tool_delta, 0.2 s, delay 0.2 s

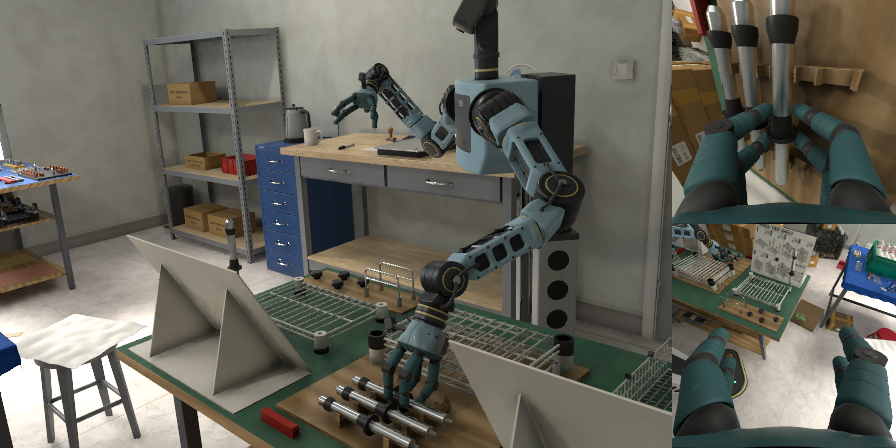R 46 208 2026, -39 55 -74, -91 -11 39, 112, tips 19 -66 131, 19 66 131, -19 66 131, -19 -66 131. L 78 589 982, -40 83 -39, 59 56 58, 19, tips 19 16 131, 19 -18 132, -19 -19 132, -19 18 131. Base. Camera 627, -2 26 96, 100 7 0

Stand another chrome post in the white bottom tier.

R500500500 L500501501500500500481t500487495i500521491m500522491r500481492 B500500500
